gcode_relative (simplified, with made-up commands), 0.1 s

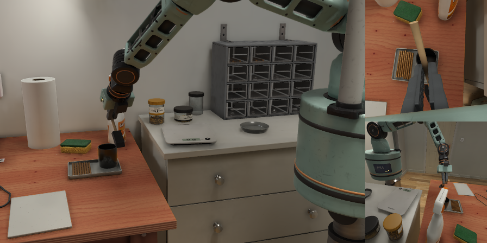R 589 431 163, 60 -11 -79, -17 -98 0, 7. Camera -473 1039 508, 73 -62 -28, -65 -76 0

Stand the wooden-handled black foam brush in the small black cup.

G91 G1 X14.3 Y-1.2 Z1.9 A-0.2 B-2.7 C-0.1 S0.0
